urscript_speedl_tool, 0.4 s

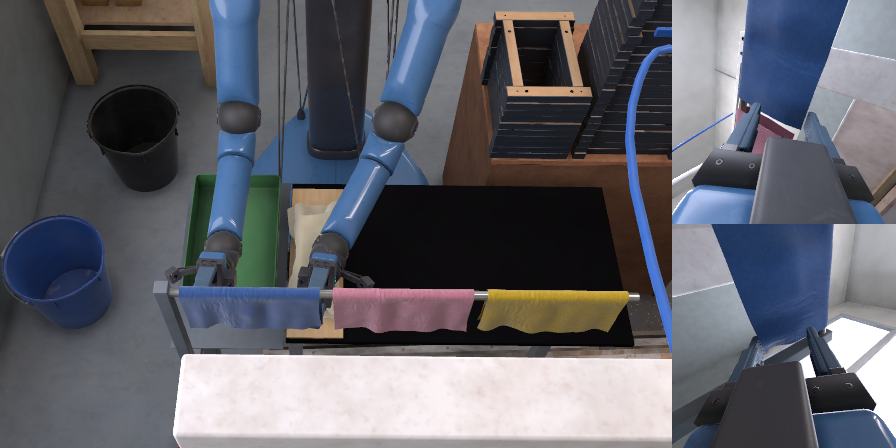R -230 1300 633, -5 -54 -84, 3 -84 53, 63. L -24 1311 638, -13 -53 -84, -8 85 -53, 64. Base. Camera 1542, 1 85 53, 100 -1 0

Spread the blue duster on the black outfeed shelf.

speedl(in_tool([0.001, 0.000, 0.027, 0.00, 0.00, 0.00]), a=5) # right
rq_move(85) # right
speedl(in_tool([0.000, 0.000, 0.021, 0.00, 0.00, 0.00]), a=5) # left
rq_move(83) # left
set_base([0.000, 0.000, 0.000])
